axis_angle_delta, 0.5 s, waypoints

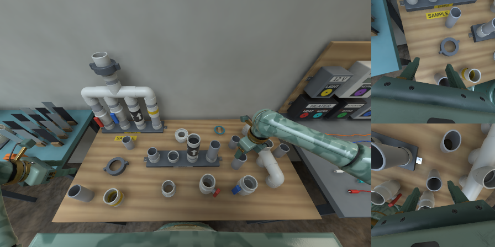R 414 -259 865, 2 2 -100, 51 -86 -1, 70. L 337 472 888, 45 -21 -87, -42 -91 0, 66. Base. Head 0 50. Camera 134 0 1396, 64 0 -77, 0 -100 0

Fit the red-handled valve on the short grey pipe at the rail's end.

right position: -0.3 -0.3 -6.6; rotation: -0.65 0.74 -0.17 1.2
left position: 0.0 0.0 0.0
base: 0.0 0.0 0.0
